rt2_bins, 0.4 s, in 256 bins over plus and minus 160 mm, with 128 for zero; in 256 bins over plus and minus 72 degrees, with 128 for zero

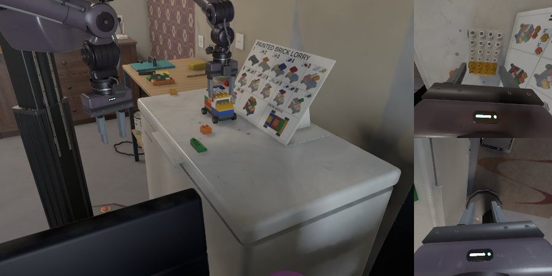R 362 -230 123, 0 0 -100, -51 -86 0, 38. L 522 234 104, 0 0 -100, 73 68 0, 76. Base. Camera 802 -813 475, -27 84 -46, 95 31 0

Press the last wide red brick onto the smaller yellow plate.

0 128 128 128 128 128 128 166 128 128 131 128 128 128 80 128 128 128
